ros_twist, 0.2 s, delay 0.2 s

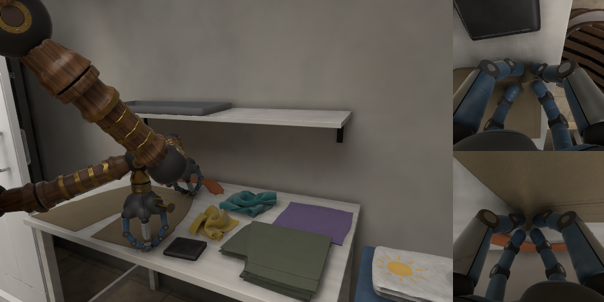R 822 -92 26, 45 0 -89, 63 70 32, 18, tips 0 -21 179, 21 2 179, 0 16 180, -20 0 179. L 389 -210 20, 1 0 -100, -71 -70 -1, 38, tips 0 19 179, 22 -1 180, 0 -38 179, -22 0 179. Base. Camera -260 -855 545, 85 46 -25, 46 -89 -3

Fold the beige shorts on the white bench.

right_twist: {linear: {x: -0.009, y: -0.001, z: -0.005}, angular: {x: 0.00, y: 0.00, z: 0.00}}
right_gripper: {position: 0.000}
right_thumb: {thumb_x: 0.000, thumb_y: 0.016, thumb_z: -0.001}
right_index: {index_x: -0.014, index_y: 0.002, index_z: 0.000}
right_middle: {middle_x: 0.000, middle_y: -0.013, middle_z: -0.002}
right_ring: {ring_x: 0.017, ring_y: 0.000, ring_z: -0.001}
left_twist: {linear: {x: 0.000, y: 0.000, z: 0.000}, angular: {x: 0.00, y: 0.00, z: 0.00}}
left_gripper: {position: 0.018}
left_thumb: {thumb_x: 0.000, thumb_y: -0.017, thumb_z: 0.005}
left_index: {index_x: -0.012, index_y: 0.000, index_z: 0.002}
left_middle: {middle_x: 0.000, middle_y: 0.000, middle_z: 0.000}
left_ring: {ring_x: -0.009, ring_y: 0.002, ring_z: 0.001}
cmd_vel: {linear: {x: 0.000, y: 0.000}, angular: {z: 0.00}}
